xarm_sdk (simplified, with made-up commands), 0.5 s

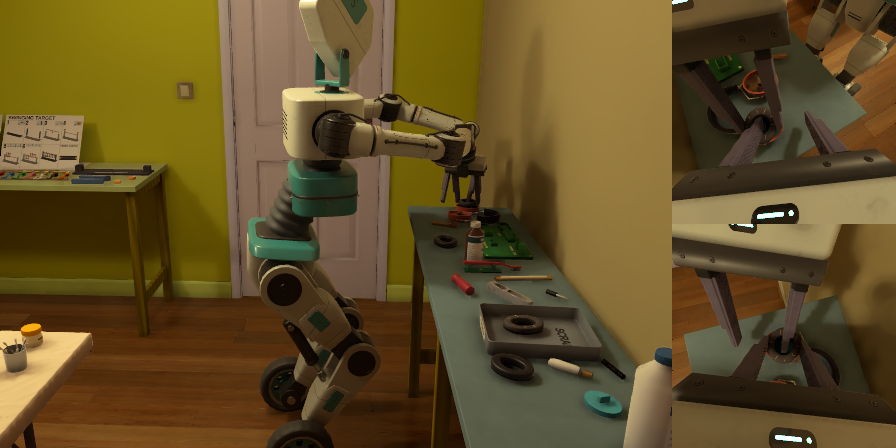R 558 143 49, 23 33 -92, 82 -57 1, 57. L 525 172 41, -32 -49 -81, -82 57 -2, 76. Base. Camera -210 -1842 608, 15 94 -30, 99 -16 1
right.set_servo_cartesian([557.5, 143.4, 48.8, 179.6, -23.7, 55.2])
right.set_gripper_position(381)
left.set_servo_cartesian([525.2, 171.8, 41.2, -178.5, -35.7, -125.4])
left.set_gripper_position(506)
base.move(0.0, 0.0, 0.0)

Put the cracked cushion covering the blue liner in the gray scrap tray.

right.set_servo_cartesian([556.6, 144.5, 57.4, 179.7, -24.3, 55.3])
right.set_gripper_position(352)
left.set_servo_cartesian([529.3, 182.4, 50.9, -180.2, -35.0, -124.1])
left.set_gripper_position(507)
base.move(-0.1, 0.0, 0.0)
